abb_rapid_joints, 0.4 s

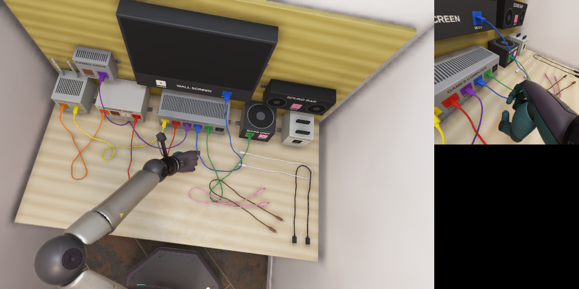R joints -51 55 -56 101 20 19 87, 624 20 92, 40 16 -90, 26 -96 -5, 7, tips 17 31 106, 18 63 108, 6 44 72, -10 41 63, -22 40 58. Torso joints 620. Base. Camera 311 -27 1158, 33 -6 -94, 11 -99 11
MoveAbsJ [-51.2,55.1,-55.6,100.5,19.9,19.4,86.5], vmax, fine, tool0;
g_MoveTo 6.9;
Set_thumb [17.0,31.5,106.0];
Set_index [17.7,62.8,107.9];
Set_middle [6.3,44.0,72.4];
Set_ring [-9.6,40.5,62.9];
Set_little [-22.0,39.8,57.6];
Set_torso [620.3];
Set_base [0.0,0.0,0.0];

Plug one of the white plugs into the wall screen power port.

MoveAbsJ [-17.9,39.0,-30.3,107.2,7.3,1.7,57.2], vmax, fine, tool0;
Set_thumb [16.7,31.1,105.7];
Set_index [17.6,62.6,107.6];
Set_middle [6.3,43.8,73.9];
Set_ring [-9.6,40.5,65.9];
Set_little [-21.0,39.7,58.9];
Set_base [0.2,-0.1,0.0];
